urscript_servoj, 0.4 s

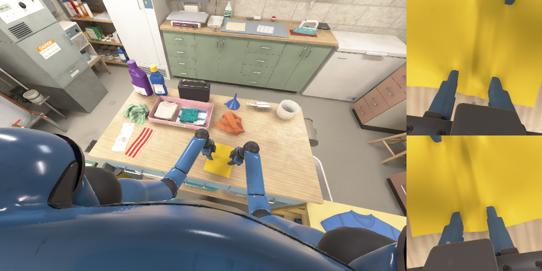R joints -9 2 94 17 -91 -74, 453 -91 24, 3 30 -95, 99 -10 0, 37. L joints -16 8 86 17 -91 -79, 466 36 23, -2 -30 -95, -99 10 -1, 46. Torso joints 839. Base. Camera 97 15 850, 52 11 -85, 21 -98 0
servoj([-0.1591, 0.0378, 1.6342, 0.2929, -1.5899, -1.2910]) # right
rq_move(156) # right
servoj([-0.2823, 0.1397, 1.5057, 0.2953, -1.5795, -1.3791]) # left
rq_move(131) # left
set_torso([0.839])
set_base([0.000, 0.000, 0.0000])

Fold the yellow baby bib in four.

servoj([-0.1605, 0.0362, 1.6266, 0.2927, -1.5808, -1.2924]) # right
rq_move(179) # right
servoj([-0.2815, 0.1405, 1.4932, 0.2955, -1.5680, -1.3833]) # left
rq_move(173) # left
set_base([0.000, 0.000, 0.0003])
